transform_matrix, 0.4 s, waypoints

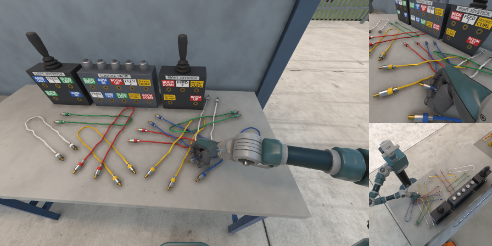R 402 -40 16, -20 43 -88, 93 38 -3, 2, tips 18 35 106, 19 59 108, 6 45 64, -9 41 57, -21 41 52. Base. Head 0 47. Camera 132 -4 521, 68 0 -73, 0 -100 0
matrix: -0.322 0.926 -0.198 0.402 0.823 0.377 0.426 -0.040 0.468 -0.026 -0.883 0.016; gripper: 0.002; thumb: 0.018 0.035 0.106; index: 0.019 0.059 0.108; middle: 0.006 0.045 0.064; ring: -0.009 0.041 0.057; little: -0.021 0.041 0.052
base: 0.000 0.000 0.000
head: -0.001 0.821

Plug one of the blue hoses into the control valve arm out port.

matrix: -0.137 0.984 -0.115 0.418 0.870 0.175 0.461 -0.071 0.474 -0.037 -0.880 0.062; gripper: 0.000; thumb: 0.020 0.051 0.097; index: 0.021 0.043 0.098; middle: 0.007 0.045 0.062; ring: -0.010 0.043 0.056; little: -0.022 0.042 0.050
